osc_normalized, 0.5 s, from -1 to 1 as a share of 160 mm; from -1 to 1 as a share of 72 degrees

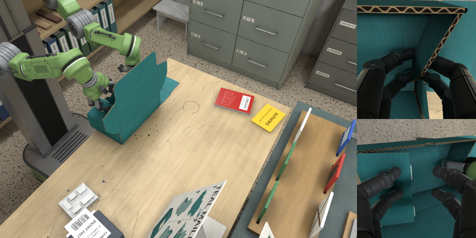R 500 -34 119, 2 38 -93, 6 92 38, 44, tips 19 -29 147, 18 31 147, -18 31 146, -18 -30 146. L 536 111 19, 11 0 -99, 6 100 1, 0, tips 18 5 146, 18 -8 146, -18 -5 145, -18 10 147. Base. Camera 1109 -557 934, -32 55 -77, 85 52 1

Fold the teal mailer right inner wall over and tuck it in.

[0.023, -0.206, 0.208, 0.017, -0.004, 0.000, 0.07, -0.001, -0.055, -0.003, 0.000, 0.033, 0.000, 0.000, 0.033, 0.000, 0.000, -0.037, 0.002, 0.000, 0.000, 0.000, 0.000, 0.000, 0.000, 1.00, 0.000, 0.000, 0.000, 0.000, 0.000, 0.000, 0.000, 0.000, 0.000, 0.000, 0.000, 0.000, 0.000, 0.000, 0.000]
